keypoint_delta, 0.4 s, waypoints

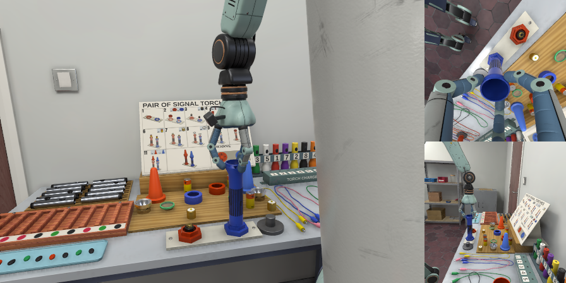R 50 169 581, 1 100 0, -38 0 93, 43, tips 0 -30 146, 28 8 145, -20 22 146. Base. Camera 351, -1 19 98, 100 3 0

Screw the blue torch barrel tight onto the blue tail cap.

R501500501501499495499499504t500497500i502501500m498501500 B500500500
